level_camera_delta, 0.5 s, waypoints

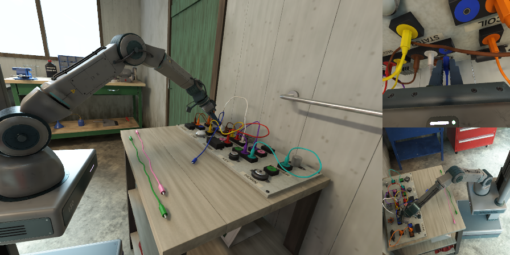R 154 248 893, 61 78 13, -21 0 98, 12. Base. Camera 318, 2 31 95, 100 -7 0

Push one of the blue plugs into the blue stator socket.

R499517500500500500489 B500500500
